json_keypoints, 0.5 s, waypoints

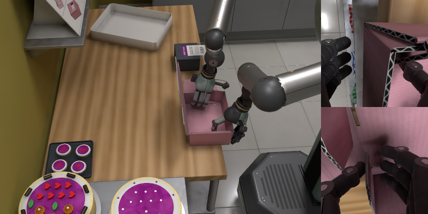R 544 -67 856, 22 0 -98, 13 99 3, 18, tips 0 -20 144, 23 17 147, 0 16 147, -23 15 147. L 459 93 820, 38 11 -92, 93 -3 37, 67, tips 0 44 145, 23 -41 147, 0 -41 147, -23 -41 146. Base. Camera 736 1035 1992, -2 -69 -73, -100 5 -2
{"right": {"points": [518.3, -67.1, 972.8, 541.8, -85.4, 855.1, 546.6, -48.1, 856.2], "thumb": [0.0, -19.7, 144.5], "index": [23.0, 16.7, 146.9], "middle": [0.0, 15.6, 146.6], "ring": [-23.0, 14.9, 146.5]}, "left": {"points": [414.0, 80.6, 931.0, 499.4, 92.2, 836.8, 418.5, 94.5, 804.1], "thumb": [0.0, 43.8, 144.9], "index": [23.0, -40.5, 146.6], "middle": [0.0, -41.2, 146.7], "ring": [-23.0, -41.0, 146.5]}, "base": [0.0, 0.0, 0.000]}

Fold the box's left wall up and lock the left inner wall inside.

{"right": {"points": [521.1, -69.5, 993.8, 541.7, -87.8, 875.1, 546.1, -46.1, 876.9], "thumb": [0.0, -21.4, 145.0], "index": [23.0, 18.7, 147.0], "middle": [0.0, 18.8, 146.7], "ring": [-23.0, 17.7, 146.7]}, "left": {"points": [415.9, 82.0, 927.3, 492.2, 94.2, 828.7, 424.8, 96.1, 803.1], "thumb": [0.0, 39.4, 145.0], "index": [23.0, -41.6, 146.6], "middle": [0.0, -41.8, 146.7], "ring": [-23.0, -40.5, 146.5]}, "base": [-0.1, 0.0, 0.000]}
